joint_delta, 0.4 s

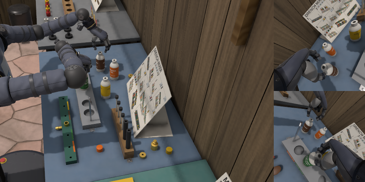R joints 97 7 -99 105 -123 75 -95, 474 111 139, 0 0 -100, 94 34 0, 16, tips 15 29 124, 24 61 126, 6 59 125, -10 42 56, -22 42 51. L joints 51 46 -29 92 65 -82 -5, 608 293 153, 0 0 -100, -87 49 0, 49, tips 15 -15 125, 24 -79 126, 6 -79 125, -10 -40 66, -22 -39 60. Torso joints 665. Base. Camera 315 -1221 1129, 26 72 -64, 96 -29 5

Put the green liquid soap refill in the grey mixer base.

R493499493501490497506485t503524492i497486495m500491496r500500500l501499500 L500500500500500500500501t500500500i500500500m500500500r500500500l501500500 B500500500
